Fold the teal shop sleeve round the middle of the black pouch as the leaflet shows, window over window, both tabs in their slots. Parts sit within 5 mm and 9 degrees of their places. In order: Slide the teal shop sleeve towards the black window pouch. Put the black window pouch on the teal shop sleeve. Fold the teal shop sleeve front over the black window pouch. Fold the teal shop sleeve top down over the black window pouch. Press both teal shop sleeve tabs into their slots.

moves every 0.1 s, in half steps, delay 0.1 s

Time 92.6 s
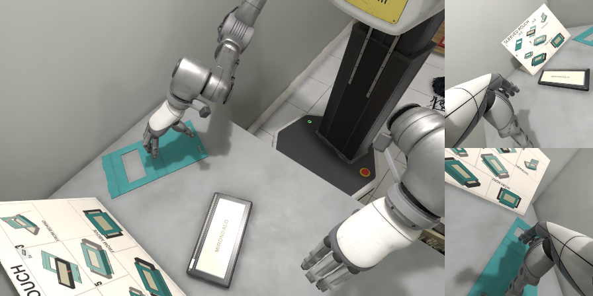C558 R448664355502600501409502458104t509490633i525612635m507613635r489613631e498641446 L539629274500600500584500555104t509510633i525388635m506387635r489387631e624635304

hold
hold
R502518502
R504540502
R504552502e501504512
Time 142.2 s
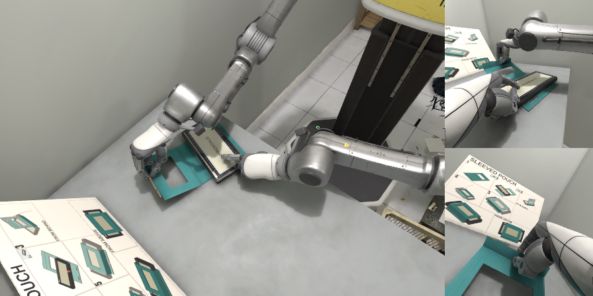C558 R434666332475587459426455450000t518545631i518557634m507549568r489547560e514645435 L501679348475582552597520515000t527415602i531382631m506456569r489459564e623634307

R507504505476500535500t502527486
R504504503476500535500t501527486
R504504503481500526500t501527486 Li491528505
R502504502t501527486
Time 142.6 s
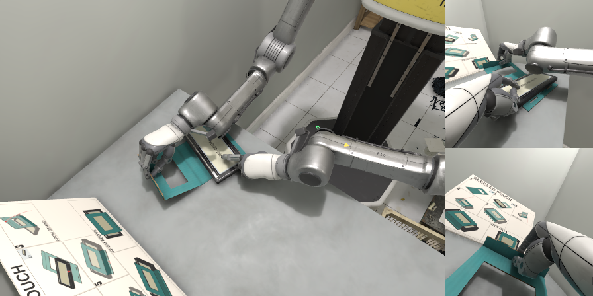C558 R434666332457573447439433458000t518545630i518558634m507549568r489547560e529653432 L501679348475582552597520515000t527415602i531382631m506456569r489459564e623633307

Rt501526487i508464476
Rt501525487
Rt500525488
R506486503498500502500t500525488
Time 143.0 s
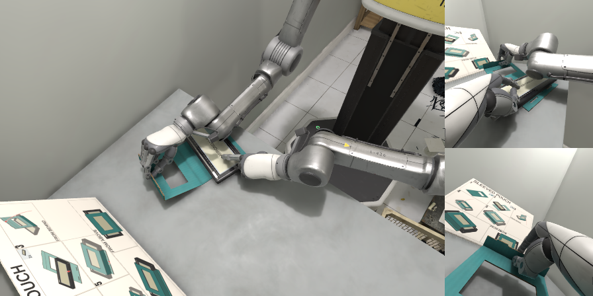C558 R434666332454570445441430460000t518546630i518558634m507549568r489547560e535654429 L501679348475582552597520515000t527415602i531382631m506456569r489459564e623633307

R517464510497498504500t500525488 L506524501
R531448521t500525487 Li490527505
R540444527t500525487i508464475 L504524503
R546450531498498500500t500525488
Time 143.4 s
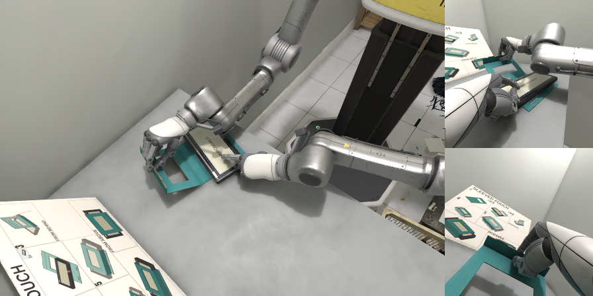C558 R439658335453568444442428460000t518546630i518558634m507549568r489547560e535655434 L501679348475582552597520515000t527415602i531383631m506456569r489459564e623633307

R550460532498496498500t500524488
R550472532498496498500t500525487e507508556 Li491525504
R550480532t500526487e516508550
R552488534t500526486i508465476e526510545
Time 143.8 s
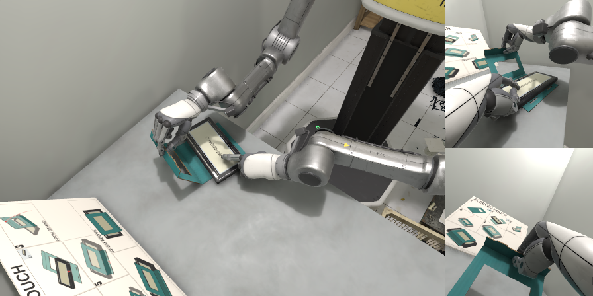C558 R448649342454568442443428461000t518545631i518557633m507549568r489547560e536657446 L501679348475582552597520515000t527415602i531383632m506456569r489459564e623634307

R552494534498498498500t500527486 Li491524504
R550500534t500527486
R548506531500498498500t500527486 Li491523505
R544506527500498498500t500527486
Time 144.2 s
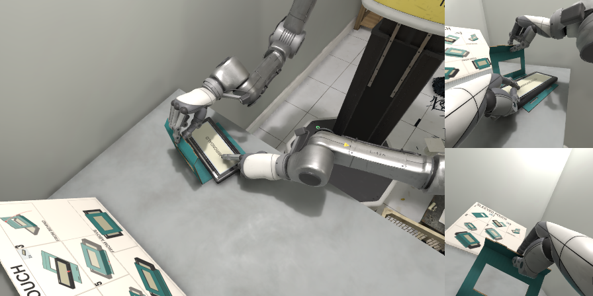C558 R459647349455567441443428461000t518544631i518556633m507549568r489547560e542659455 L501679348475582552597520515000t527415602i531383632m506456569r489459564e623634307

R539498526498496498500t500528486i508466477 Li491522505
R539492526496496500500t500528485
R542490527494496503500t501529485
R546492529491496507500t501530485
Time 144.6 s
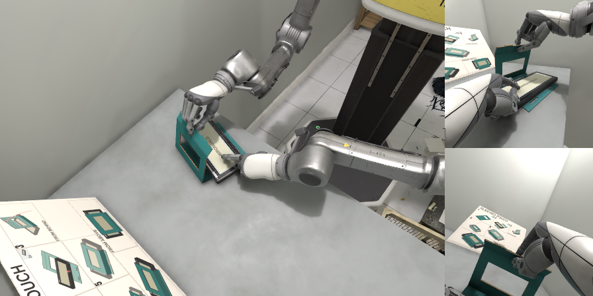C558 R467647355456566439444427461000t517543632i518555633m507549568r489547560e549660462 L501679348475582552597520515000t527415602i531383632m506456569r489459564e623634307

R546496529489494511500t501530484i507468478 Li490521504
R546502529488496514500t501530484
R544508529490498513500t501531484 Li491520504
R541512525491498509500t501531484
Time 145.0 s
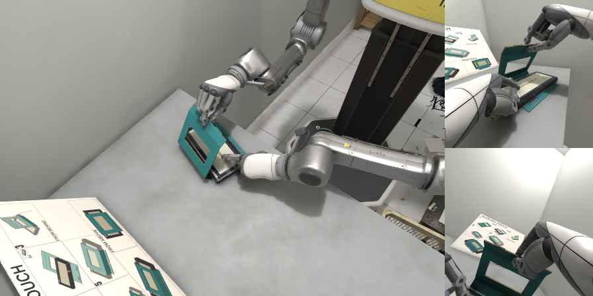C558 R476647361453558434450420466000t517542632i519555633m507549568r489547560e563661466 L501679348475582552597520515000t527415602i531383632m506456569r489459564e623634307

R537514522495498507500t501531484
R526510515497500504500t501531484 L502522504i490519504
R515504506t501531484 L500516504
Rt501531484 L498510504i491518504
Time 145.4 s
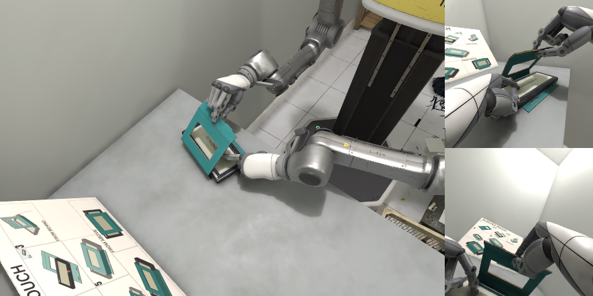C558 R481649364450554432454417468000t517542632i519555633m507549568r489547560e577660466 L501679348475582552597520515000t527415602i530384632m506456569r489459564e623634307

Rt501531484 L497506504
Rt501531484 L497506504i493515503
Rt501531484 L498506504i494514503
Rt501531484 L500506504i495513502
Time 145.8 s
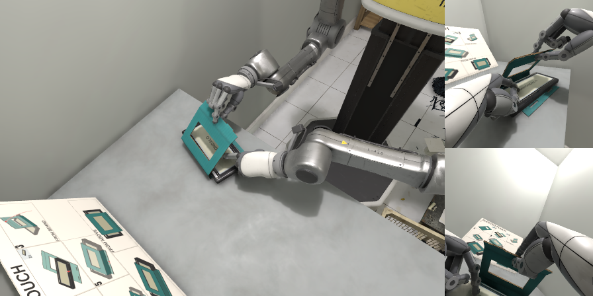C558 R481650364450554432454417468000t517542632i519555633m507549568r489547560e578660466 L499677348477582551597518515000t527415602i527389633m506456569r489459564e622633307

Rt501531484
Rt501531484 Li496509502
Rt501531484 Li496506502
Rt501531484i507468479 Li497505501
Rt501531484 L504508502i497504501
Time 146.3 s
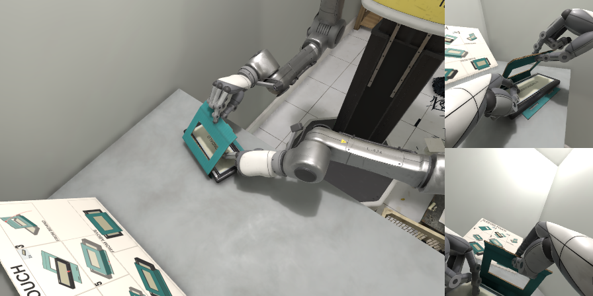C558 R482649364450554432454417468000t517542632i519555633m507549568r489547560e578660466 L499677349478583551597517515000t527415602i526392635m506456569r489459564e621632307

Rt501531484 L502502502i498502500
Rt501531484 L500494502i498501500
R502498502t501531484 L500488502i499500500
R509502505502500498500t500517493i504483491 L510482497500502496500i500497499
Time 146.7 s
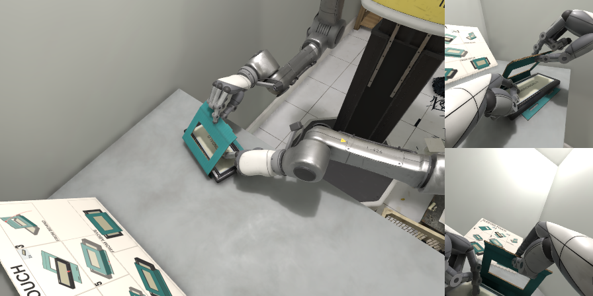C558 R482650364450554432454417468000t517542632i518555633m507549568r489547560e578660466 L499676349479583551598516515000t527415602i526392634m506456569r489459564e620631306

R517512508503504496500t500499500i500499500 L525478489i504491497
R524520511505504493500i500501500 L536480478i503495499
R528522513507502489500 L537482469i503494498
R526524515509500487500t500501499i500501499 L534486466i504495498
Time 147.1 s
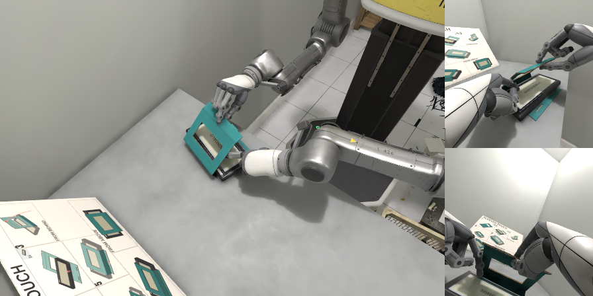C558 R485652366451557434450420467000t517539633i518557633m507549568r489547560e582660466 L504672345480584551598514514000t527415602i528385633m506456569r489459564e624629303

R524530517510500485500t500500499 L534492464500502500500i503496498e528468462
R526536519512500482500t499496499i499504500m500500501 L532490466485510496500e511452456
R526538517512500480500t498491501i498512502m500501504r500498505e483492542 L527482473460522487500
R522540515514500478500t498490501i498515502m500498507e473494542 L518474484445532480500
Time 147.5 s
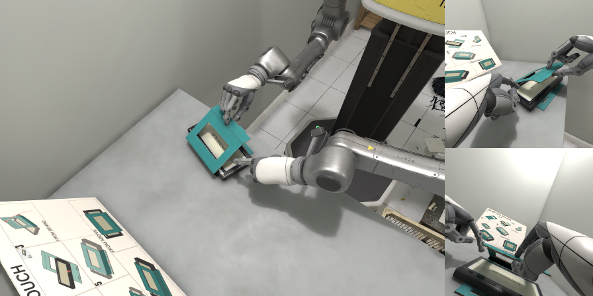C558 R491659369458567439441429462003t516536632i518561633m507549568r489547560e582658473 L511670338484588546599513509000t527415602i531381631m506456569r489459564e629623295

R516538514514500478500t499493502i499515502m500499504r500499506 L511472495443538481500
R513536510514500478500t499498501i499511501m499499507r500499506e457496531 L499472506447540478500
R511536507514500480500m499500506r500499505e449496528 L480472517451542476500
R507530505512500482500m500500502r500498504e456498519 L467480528461532478500
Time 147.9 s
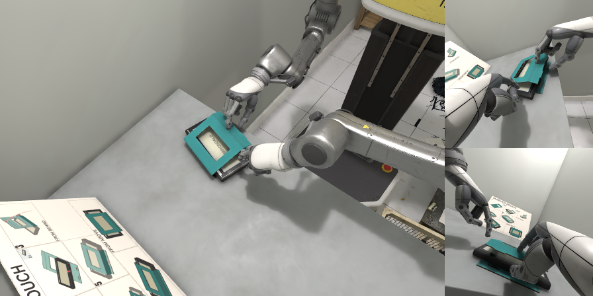C558 R494668372469578446432442456019t515528634i516579635m507547576r489545568e577657481 L513666335505599510598497480000t527415602i531381631m506456569r489459564e617606288

R502522504509498487500i500499500m500500502r500499502e469500510 L467494540480516488500
R502512502505498493500i500497500m500500502e480500504 L478506537
Ri500496500m500500502 L490510521
R502492498505500493500t499493500i500504500m500500501 L499510506
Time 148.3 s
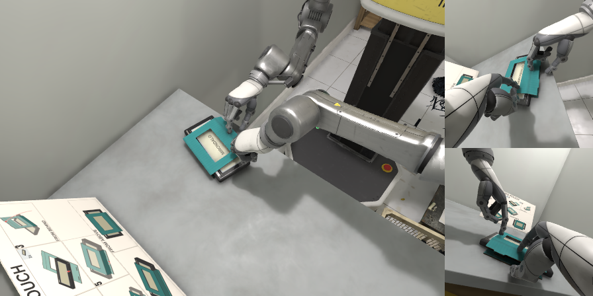C558 R495672373475583450428450453019t515528634i516580636m507547579r489543571e571657484 L507665342513599496595486471000t527415602i531381631m506456569r489459564e601597292

R498480496510502485500t498489500i500508500
R487478491514500478500t498487500i500513500
R478486485515500476500t498488500i500515499 Li500501501
R470492481517500476500t498489500i500512499
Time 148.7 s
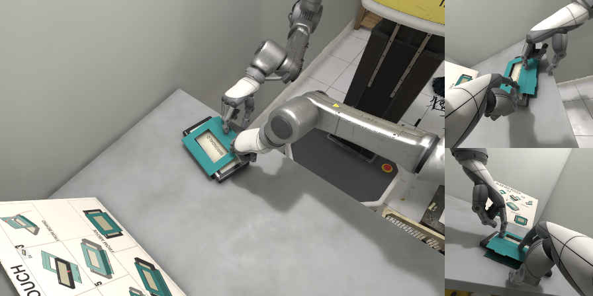C558 R493670372485588456423462450035t513517634i516589636m507547580r489543571e562657483 L507666342513599497595487471000t527415602i531381630m506456569r489459564e600598293

R469494479517500476500t499492500i501504500
R478494483515502478500i500499501
R491496489514508480500
R501498494508510485500i500498500
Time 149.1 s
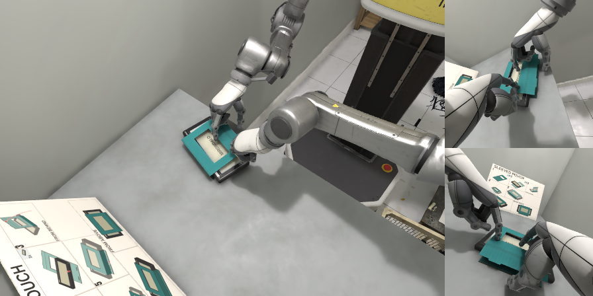C558 R488670368500594466417481448048t512508634i516596636m507547580r489543571e544656476 L507666342513599497595487471000t527415602i531382631m506456569r489459564e600598293

hold
R502498500502502500500
Li500499500
hold
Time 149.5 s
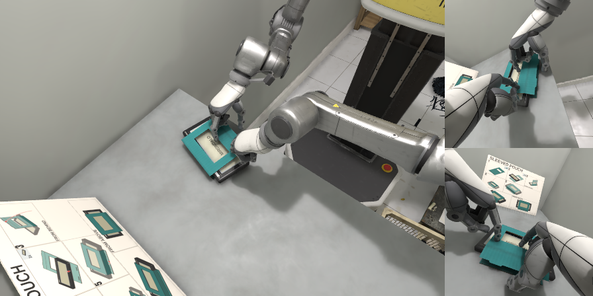C558 R488670368503595468414486451047t511507634i516595635m507547580r489543571e543657472 L507666342513599497595487471000t527415602i531382631m506456569r489459564e600598293

hold
R495506495502494496500i500498500 L502502502i500499499
R489514491503490494500t501503500i500495500e462490499
Rt501507500i500491500e468490500
R498504500502498498500t502510500i500490500 Li501500500
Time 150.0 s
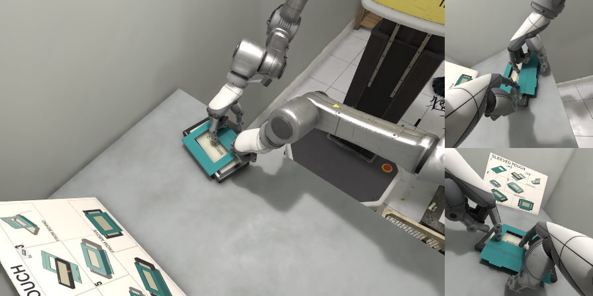C558 R487671367507595470416489447046t512508634i516593635m507547580r489543571e539656472 L507667342513599497595487471000t527415602i531381631m506456569r489459564e600599293

Rt502510500i500489500
R504500502t502509500i500501500 L504500500
R504500500497500504500t499499500i500497500 Li500501500
R502500500495500509500t500506499i501490499m500500498r500500498 L502500500
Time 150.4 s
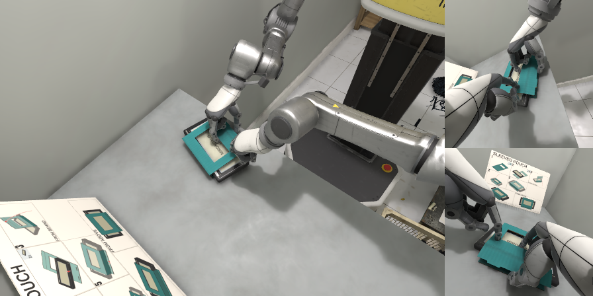C558 R487672367508595471416490447033t513517634i516585636m507547580r489543571e537655472 L507667342513599497595487471000t527415602i532380631m506456569r489459564e600599293

R500502500495500511500t500512498i502481497m500500496r500500497
R500500498495500509500t500516498i502482497r500500497 Li499501501
R500500498495500507500t501519497i502481496m500500497r500500497
R500498498495500507500t501520497m500500497r500500497
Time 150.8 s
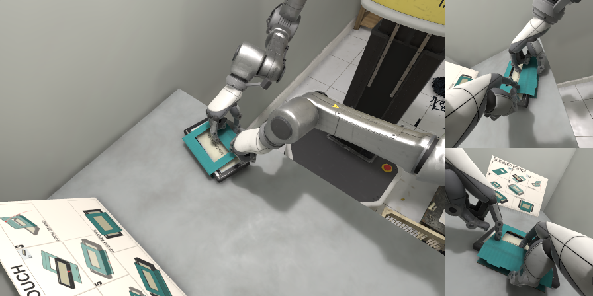C558 R486673366502595467417484447030t513517634i517580635m507547576r489543568e541656474 L507667342512599497595487471000t527415602i532381631m506456569r489459564e600599293

R498498498497500506500t501520497i501483497m500500497r500500497 L504504500498500498500i499501500
R498498496497500504500t501519496m500500497r500501497
Rt501519496m500500497r500501497
R498496498498500502500t501519496m500500497r500501497 Li500502501
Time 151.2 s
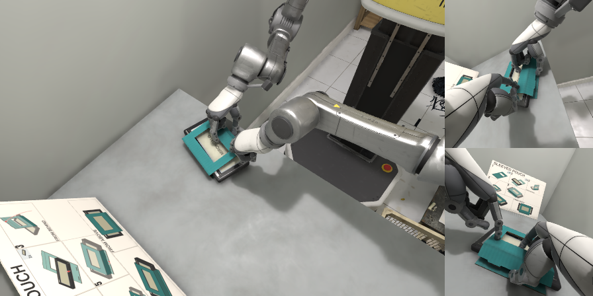C558 R485673366498594465418479447026t513519634i516576635m507547573r489544565e542656474 L507666342512599497595488471000t527415602i531380630m506456569r489459564e601599293

R498494498498500502500t500518496i502487497m500500497r500501497 L504508500
R498494498498500502500t500518496m500501497 Li500503501
R500496498498500502500t500518497r500501499
R500496498498500502500t500518497r500502499 Li501503501
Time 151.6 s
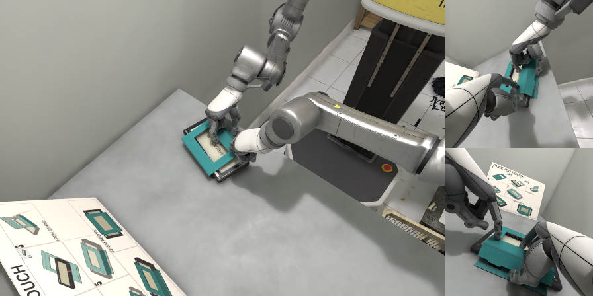C558 R485673365497593464418477448025t514520634i517574634m507547569r489545561e543656474 L506666342511599497595489471000t527415602i530380630m506456569r489459564e601599293

R500496498t500519496m500501499 L504508502i501504502
Rt500519496
R500496498500500502500t500519496i501490498
Rt500518496
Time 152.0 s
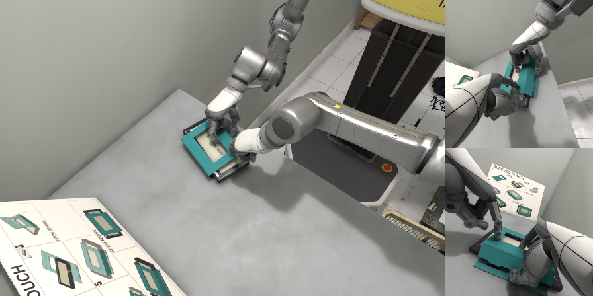C558 R484673365496593463418476448025t514520634i517573634m507549568r489547560e543656474 L506666342511599497595489471000t527415602i530380631m506456569r489459564e601599293

Rt500519496 Li502504502
R502496500t500518496 Li502505502
R502496500498502500500t500521496i501489498
R504496500497502504500t501522495i502488497 L506508503i502504501
R504498502493500509500t500522495i502487497 L509508505
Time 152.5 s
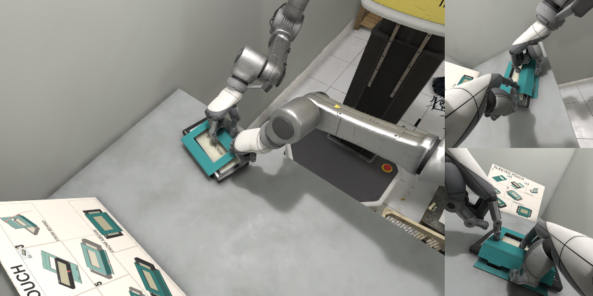C558 R484673365495593463419475448025t514520634i517573634m507549567r489547560e544656474 L506666342511599497595489471000t527415602i530381631m506456569r489459564e601599293

R506498503491500511500t500522495 L511510505
R506498503491500511500t500521495 L513508507i503505501
R506498501493500509500t500520496 L513508507
R506498501493500509500t499518496 L511508507
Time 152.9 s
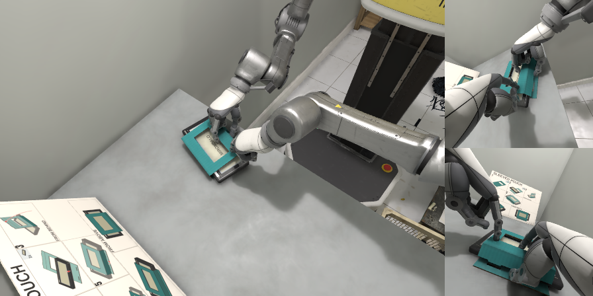C558 R485673365489590459420467449024t514521634i517573634m507549567r489547560e549657476 L507666342511599497595489472000t527415602i530381631m506456569r489459564e602599293

R506498501493500509500t499517496 L511508507
R506496501493500509500t499517496 L511508507i503506502
R504496502495502507500t499517496 L511508505
Rt499517497 Li504507503
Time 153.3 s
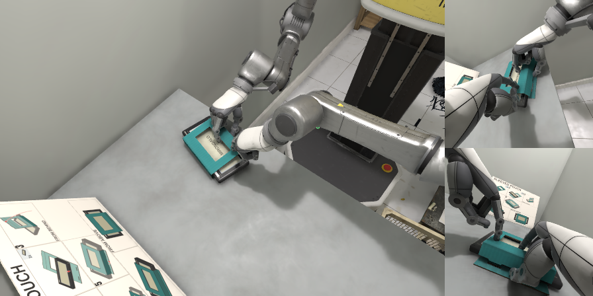C558 R485673366484588455423461450022t514523633i517572634m507549567r489547560e554658477 L508666343511599497595489472000t527415602i530380630m506456569r489459564e602600293

Rt499516497
Rt499516496
Rt499516496
Rt499516496
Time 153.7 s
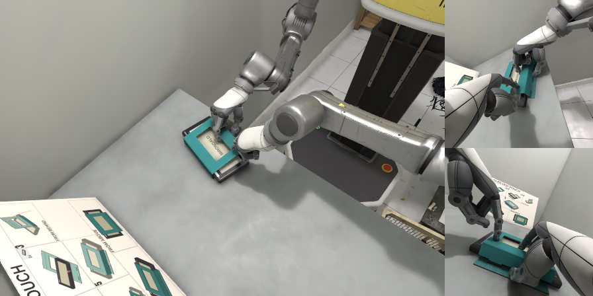C558 R485673366482587454423459451020t514523633i517570634m507549567r489547560e555658477 L508666343511599497595489472000t527415602i531381631m506456569r489459564e602600293

Rt499516497 Li503507502
R504494500t499516497 L508510503
R506496501t499516497 L511510505
R508496503t499516497i501491498 L513510507
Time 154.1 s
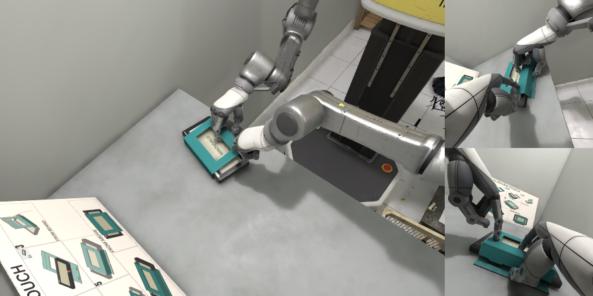C558 R485673366482587454423458451020t514524633i518570634m507549567r489547560e556658477 L508666343510599497595489472000t527415602i531381631m506456569r489459564e603600293

R508494503t499516497 L513510509
Rt499515496
R504496502t499515496
R504498503503498496500t499515496 L504510502
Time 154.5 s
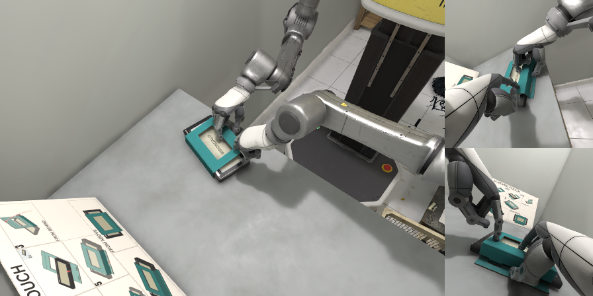C558 R486673367482587454423458452018t514524633i517569634m507549567r489547560e557658477 L509666344510599497595489472000t527415602i531381631m506456569r489459564e603601292

R505498505509498489500t499511497i501494498 L502510500i502507502
R502494504512498484500t499503499i500498499 L500510498
R500492502514500480500t500499500i500499500 L500508498
R500488500514500480500i500499500 L502508498
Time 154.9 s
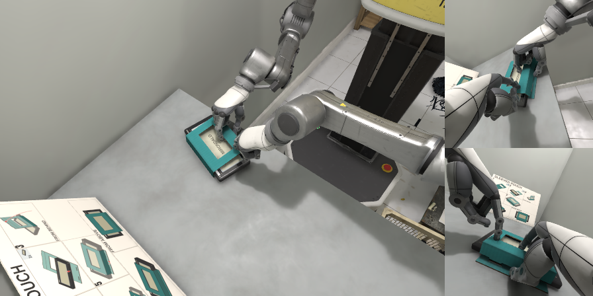C558 R487674367488590457421466449021t514522633i517570634m507549567r489547560e552657478 L509666344510599497595489471000t527415602i533382631m506456569r489459564e603600293

R502490500514498480500t500503500i500499500 L502508498i499506502
R502490500510498485500i500499500 Li499505502
R500492500507500489500t501505499i501500499 L504506500i498505502
Rt500503499i500508500m500499505r500498504 Li498504502
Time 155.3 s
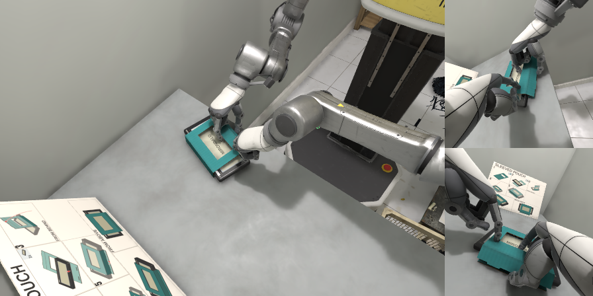C558 R488672367500594465418480446031t513515634i517574635m507549567r489547560e543656476 L508667344511599497595489471000t527415602i534383631m506456569r489459564e602600293

Rt500500499i500513500m500498508r500497507 Li497504502
R502496500502500500500t499497500i499514500m500498508r500497507 Li498502501
Ri499506500m500500506r500499506 Li498502501
Rm500500505r500499504
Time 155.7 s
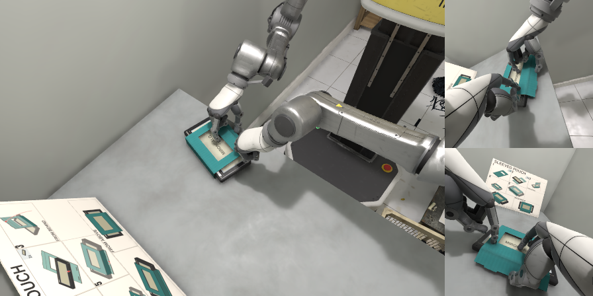C558 R487672367503594467417483446035t513516633i517586635m507547575r489544566e541656475 L509668343513599496595487471000t527415602i531386633m506456569r489459564e602600293

R502500502t500500501r500500503
Li500498499
Rt500501500m500500501r500500501 Li500497498
L502500500i500497498
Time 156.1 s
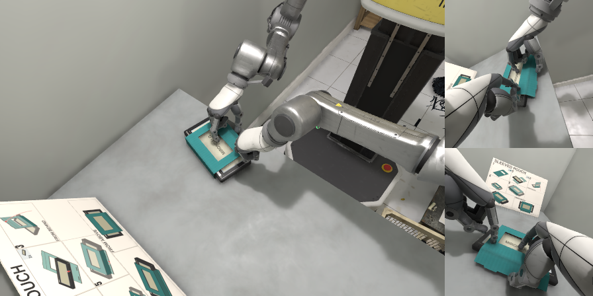C558 R487672368503594467417484446037t513514634i516587635m507547579r489544571e541656475 L509668343513599496595487471000t527415602i530386633m506456569r489459564e601600293

hold
Li500498499
hold
hold
R506496499502500498500t500501500i500496500 L502498500
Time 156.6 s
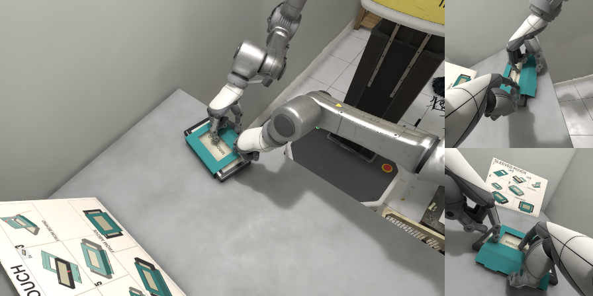C558 R487672368503594467417484446036t513515634i516587635m507547580r489543571e541656475 L509668343513599496595487471000t527415602i530383631m506456569r489459564e601600293

R510496497502502496500t500502500i500495500 L502496500
Rt500502500 L502494500
R504498500502502498500t500502500i500497500
R502498502500500500500t500502500 Li501499500
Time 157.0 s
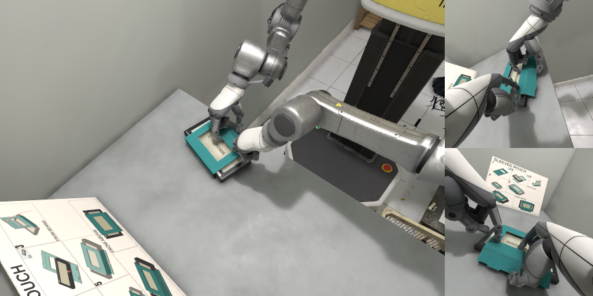C558 R488672367504595468417486447032t513516634i516583635m507547580r489543571e541656474 L509667343513599496595487471000t527415602i530383631m506456569r489459564e601599293

R502498502498500502500t500503500i500501500
R502500502497500508500t500503500e505500507
R502502500493500511500t500504500 Li501499500
R500502500491500513500t500504500i501495500
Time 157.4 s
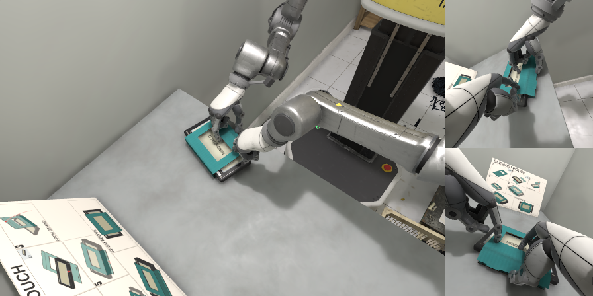C558 R488672367501594467417482447030t513519634i516584635m507547580r489543571e542656475 L509667343513599496595486471000t527415602i531382631m506456569r489459564e601599293

R500502498491500513500t500506500i501492500m500500498r500500498
R500502498491500513500t500506499m500500497 Li499500500
R500502498491500511500t500508499i500492499m500500497r500500497
R500500500493500511500t501510499i501491499m500500497r500501497
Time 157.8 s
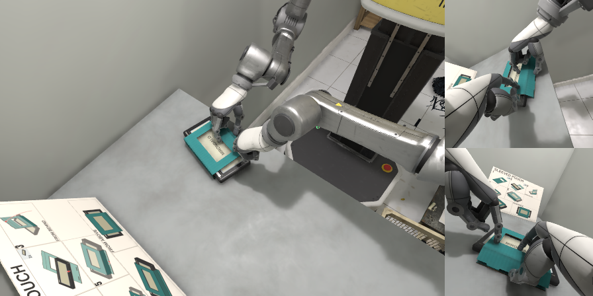C558 R487672367493592461419472448027t514521634i517581635m507547578r489543569e546657477 L509667343513599496595486471000t527415602i531381631m506456569r489459564e601599293

R502500500495500511500t501511498i501490498
R502500500495500509500t501512498i501489498m500500498r500501498
R502500498495500507500t501512498i501487498m500500498
Rt500513498i501486498m500500498r500500498
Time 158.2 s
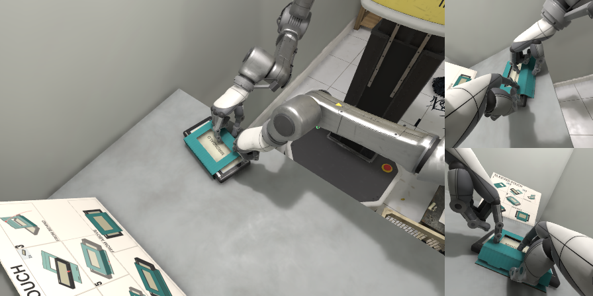C558 R487673366488590458421465450023t514524634i516579635m507547575r489545566e551657477 L509667343513599496595486471000t527415602i531381631m506456569r489459564e601599293

R502498500498500502500t501514497i502486497m500500498
Rt501516497i502485497 L502500500
Rt501517496i502483496m500501498r500501498
Rt501516497i502485497m500500497r500501498
